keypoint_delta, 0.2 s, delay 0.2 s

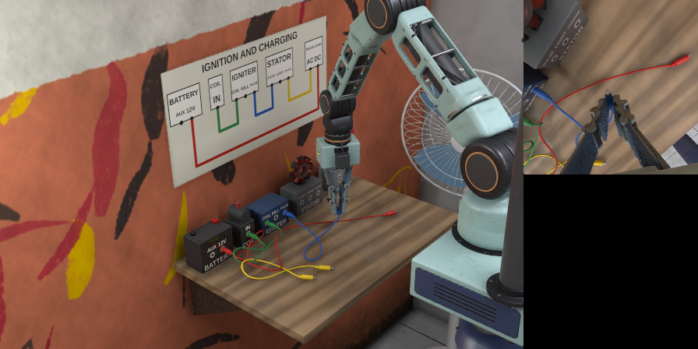R 149 915 1585, 0 100 0, 98 -1 18, 10. Base. Camera 986, -2 46 89, 100 5 0

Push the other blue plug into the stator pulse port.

R481515518513500493483500509
